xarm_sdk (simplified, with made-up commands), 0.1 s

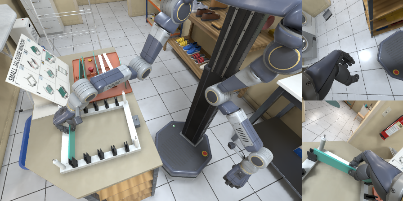R 651 -251 948, 5 0 -100, 87 -49 4, 0, tips 15 39 124, 24 53 126, 7 55 125, -9 40 59, -20 38 56. L 151 349 706, -42 0 -91, -91 0 42, 38, tips 15 -20 124, 21 -73 125, 4 -74 125, -12 -74 122, -28 -76 110. Base. Camera 614 228 1547, -44 -47 -77, -75 67 1
right.set_servo_cartesian([650.9, -250.7, 947.7, 177.6, -1.2, 60.9])
right.set_gripper_position(0)
right.move_thumb(14.9, 39.0, 124.2)
right.move_index(24.4, 53.2, 125.8)
right.move_middle(6.9, 54.9, 125.0)
right.move_ring(-9.5, 40.0, 58.7)
right.move_little(-20.3, 38.0, 56.3)
left.set_servo_cartesian([150.7, 348.7, 705.8, 154.9, -0.1, -90.0])
left.set_gripper_position(337)
left.move_thumb(15.2, -20.4, 124.2)
left.move_index(21.0, -73.2, 125.1)
left.move_middle(4.1, -73.7, 125.1)
left.move_ring(-12.4, -74.0, 121.7)
left.move_little(-27.7, -76.0, 109.5)
base.move(0.0, 0.0, 0.0)

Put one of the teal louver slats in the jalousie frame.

right.set_servo_cartesian([650.4, -251.1, 947.3, 177.5, -1.2, 60.9])
right.move_thumb(16.0, 43.0, 122.7)
right.move_index(23.9, 50.7, 124.8)
right.move_middle(6.9, 52.4, 124.0)
right.move_ring(-9.6, 40.2, 58.7)
right.move_little(-19.6, 38.0, 56.7)
left.set_servo_cartesian([150.3, 348.5, 706.0, 155.0, -0.1, -90.0])
left.set_gripper_position(341)
left.move_thumb(15.3, -20.1, 124.2)
left.move_index(21.0, -73.7, 125.9)
left.move_middle(4.1, -73.6, 125.1)
left.move_ring(-12.4, -73.8, 121.7)
left.move_little(-27.6, -76.5, 109.6)
base.move(-0.1, -0.1, 0.0)
